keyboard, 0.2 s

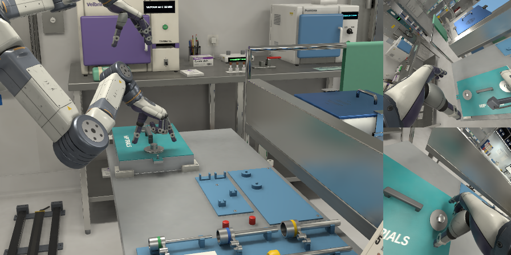R -114 438 1331, 0 100 0, 99 0 14, 72, tips 15 -12 123, 15 106 124, 6 43 75, -10 40 66, -21 39 59. L -191 168 1499, 0 100 0, -88 0 -47, 96, tips 15 12 123, 21 -106 124, 4 -106 125, -13 -107 122, -28 -104 102. Base. Camera 526, 0 29 96, 100 1 0

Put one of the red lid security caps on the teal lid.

R> d13 r4 s20 q1 x19 thumb 0 6 1 index 0 -6 1
